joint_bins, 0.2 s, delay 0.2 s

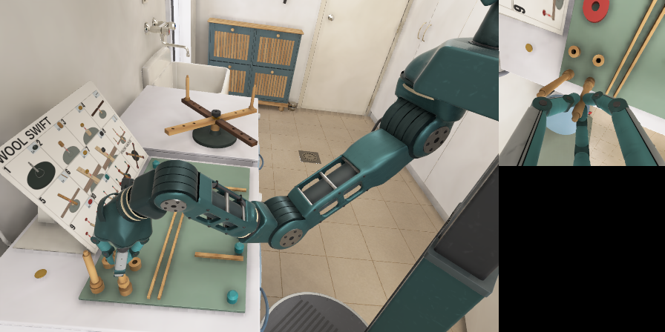R joints -70 48 84 -25 -86 -150, 337 545 113, 12 19 -98, -83 -52 -20, 7, tips 0 -12 151, 9 5 152, -11 6 151. Torso joints 589. Base. Camera -50 642 621, 54 -61 -58, -69 -72 12

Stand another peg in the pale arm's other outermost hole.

143 137 115 131 132 126 61 128 128 128 128 128 128 128 128 128 128 128 128 128
